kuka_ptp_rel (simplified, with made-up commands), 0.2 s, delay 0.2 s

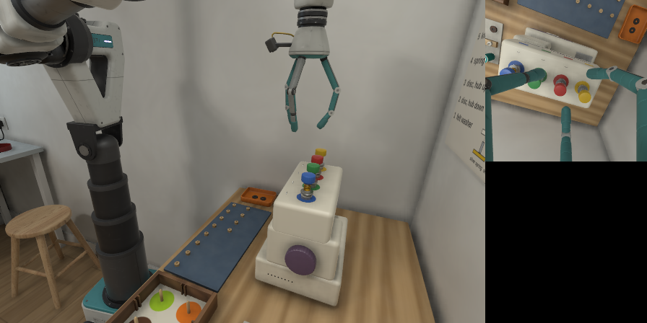R joints 104 22 -98 66 -77 92 156, 624 -54 363, 0 0 -100, 40 92 0, 68, tips 0 -41 199, 35 20 199, -35 20 199. Torso joints 421. Base. Camera 615 -671 500, -20 91 -36, 98 22 1

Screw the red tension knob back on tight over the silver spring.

PTP_REL {A1 0.42, A2 1.55, A3 1.28, A4 6.45, A5 0.40, A6 0.37, A7 -3.85}
GRIP(70.0)
